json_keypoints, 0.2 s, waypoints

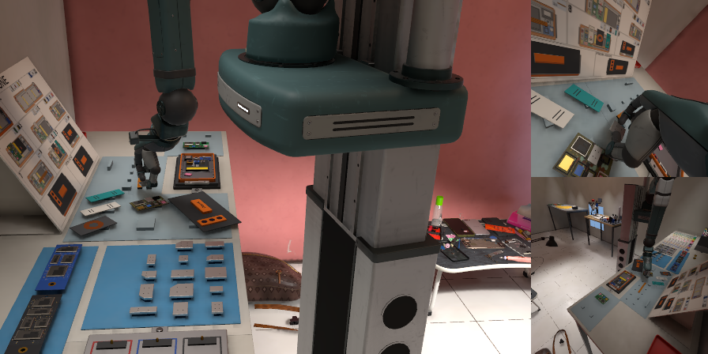R 223 -408 28, 8 2 -100, 22 -98 0, 8, tips 18 30 107, 18 62 108, 7 44 64. Base. Camera 355 767 527, -31 -87 -38, -95 32 3
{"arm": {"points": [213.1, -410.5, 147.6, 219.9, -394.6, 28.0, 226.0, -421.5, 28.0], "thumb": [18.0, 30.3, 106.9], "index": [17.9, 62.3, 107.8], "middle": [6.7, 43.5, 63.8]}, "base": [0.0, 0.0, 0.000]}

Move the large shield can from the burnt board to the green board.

{"arm": {"points": [186.6, -459.1, 147.5, 195.3, -447.7, 27.9, 197.9, -467.6, 27.9], "thumb": [18.5, 37.2, 103.8], "index": [19.0, 56.3, 104.8], "middle": [6.7, 44.6, 63.1]}, "base": [0.1, 0.0, 0.000]}
